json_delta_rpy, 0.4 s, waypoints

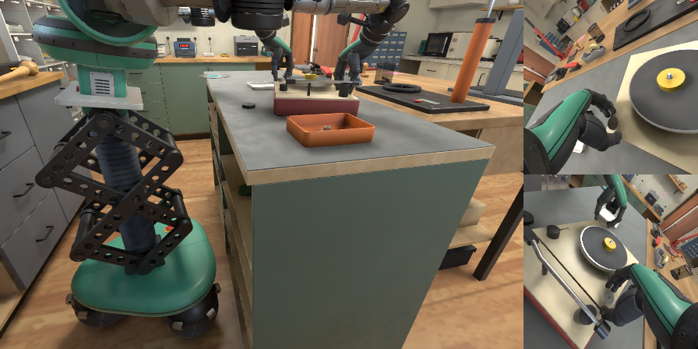R 620 -279 930, 0 0 -100, 16 99 0, 35, tips 15 21 124, 24 72 125, 6 71 125, -10 41 66, -21 40 59. L 542 -28 932, 0 0 -100, -95 -31 0, 35, tips 15 -22 124, 24 -72 125, 7 -72 125, -10 -40 66, -21 -39 60. Base. Camera 72 -900 1057, 37 80 -47, 91 -41 1

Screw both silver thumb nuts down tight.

{"right": {"position": {"x": 0.3, "y": -0.6, "z": -0.7}, "rotation": {"roll": -0.1, "pitch": 0.1, "yaw": -0.4}, "grip": 0.29, "thumb": {"thumb_x": 0.0, "thumb_y": 4.0, "thumb_z": 0.0}, "index": {"index_x": 0.0, "index_y": -4.0, "index_z": 0.0}, "middle": {"middle_x": 0.0, "middle_y": -4.0, "middle_z": 0.0}, "ring": {"ring_x": 0.0, "ring_y": 0.0, "ring_z": -0.4}, "little": {"little_x": 0.2, "little_y": 0.0, "little_z": 0.0}}, "left": {"position": {"x": -0.2, "y": 0.0, "z": -1.0}, "rotation": {"roll": 0.1, "pitch": 0.2, "yaw": -0.1}, "grip": 0.27, "thumb": {"thumb_x": 0.0, "thumb_y": -5.0, "thumb_z": 0.0}, "index": {"index_x": 0.0, "index_y": 5.2, "index_z": 0.0}, "middle": {"middle_x": 0.0, "middle_y": 5.0, "middle_z": 0.0}, "ring": {"ring_x": 0.0, "ring_y": 0.1, "ring_z": -0.1}, "little": {"little_x": 0.3, "little_y": 0.0, "little_z": 0.2}}}
